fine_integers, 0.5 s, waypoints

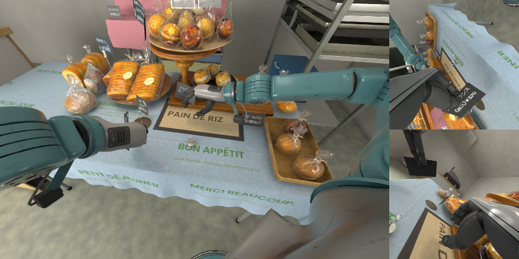R 566 -269 71, 42 26 -87, 73 46 50, 39, tips 15 20 124, 21 74 125, 4 74 125. L 531 -44 132, 79 -7 -61, 29 92 28, 0, tips 15 -41 124, 21 -52 126, 5 -53 125. Camera 238 -45 417, 53 -38 -76, -58 -82 0
56645,-26924,7064,13587,24670,6558,3928,1519,1966,12420,2130,7376,12515,419,7411,12532,53073,-4446,13188,4825,21723,1485,0,1522,-4062,12440,2134,-5190,12570,457,-5324,12539

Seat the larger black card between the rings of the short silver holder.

56646,-26936,7058,13586,24671,6563,3929,1524,1988,12420,2084,7394,12524,425,7389,12541,51954,-9590,14408,-1336,25274,-153,0,1623,-5043,12127,2067,-4560,12330,426,-5066,12401
